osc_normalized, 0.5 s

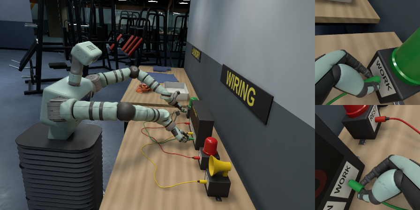R 743 -34 43, 79 42 -46, 16 -85 -50, 3, tips 8 25 104, 15 44 105, 6 37 54. L 751 384 42, 78 -30 -56, -6 -91 41, 3, tips 15 -28 105, 13 -49 106, 6 -38 52. Base. Camera 580 -1120 652, -2 93 -36, 100 4 6

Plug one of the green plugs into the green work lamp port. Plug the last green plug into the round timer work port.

[-0.021, 0.003, -0.001, 0.000, 0.000, 0.000, 0.57, 0.000, -0.087, 0.011, -0.014, 0.105, 0.013, 0.000, -0.004, 0.030, 0.000, 0.000, 0.000, 0.000, 0.000, 0.000, 1.00, -0.002, 0.006, 0.000, 0.000, 0.000, 0.000, 0.000, 0.000, 0.000, 0.000, 0.000, 0.000]
